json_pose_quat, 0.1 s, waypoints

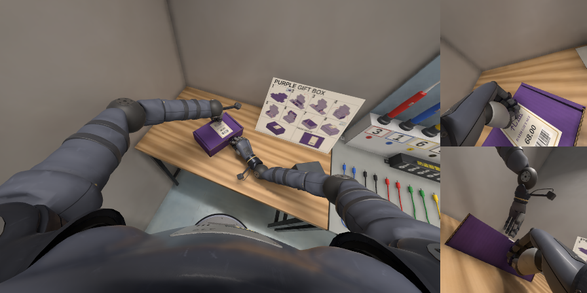R 556 -19 41, 63 53 -57, 48 30 82, 0, tips 15 41 124, 22 51 125, 4 49 125, -12 51 121, -28 53 110. L 666 54 98, 3 -11 -99, -98 -21 0, 0, tips 15 -43 123, 21 -53 126, 4 -49 125, -12 -51 121, -28 -53 109. Base. Head 5 59. Camera 118 6 723, 52 4 -86, 9 -100 0
{"right": {"position": [0.556, -0.019, 0.041], "rotation": [0.178, 0.406, 0.786, 0.431], "gripper": 0.000, "thumb": [0.015, 0.041, 0.124], "index": [0.022, 0.051, 0.125], "middle": [0.004, 0.049, 0.125], "ring": [-0.012, 0.051, 0.121], "little": [-0.028, 0.053, 0.110]}, "left": {"position": [0.666, 0.054, 0.098], "rotation": [0.037, 0.776, -0.628, 0.046], "gripper": 0.000, "thumb": [0.015, -0.043, 0.123], "index": [0.021, -0.053, 0.126], "middle": [0.004, -0.049, 0.125], "ring": [-0.012, -0.051, 0.121], "little": [-0.028, -0.053, 0.109]}, "base": [0.000, 0.000, 0.000], "head": [0.087, 1.027]}

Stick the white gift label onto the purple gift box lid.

{"right": {"position": [0.555, -0.019, 0.042], "thumb": [0.015, 0.043, 0.123], "index": [0.021, 0.048, 0.125], "middle": [0.004, 0.049, 0.124]}, "left": {"position": [0.649, 0.034, 0.084], "rotation": [0.037, 0.773, -0.632, 0.048], "thumb": [0.015, -0.046, 0.121], "index": [0.021, -0.051, 0.125], "ring": [-0.013, -0.051, 0.122], "little": [-0.028, -0.054, 0.109]}, "head": [0.099, 1.014]}
